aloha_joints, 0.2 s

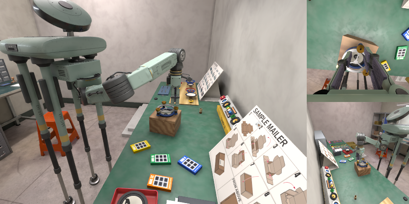R joints 26 107 -73 102 -69 102 56, 635 224 186, 0 1 -100, 42 -91 0, 34. Torso joints 609. Base. Camera 947 -542 533, -47 79 -40, 87 50 -2
[0.450, 1.876, -1.279, 1.779, -1.206, 1.773, 0.980, 0.28, 0.609, 0.000, 0.000, 0.000]

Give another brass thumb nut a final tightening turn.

[0.438, 1.867, -1.252, 1.807, -1.199, 1.790, 0.583, 0.28, 0.610, 0.000, 0.000, 0.000]
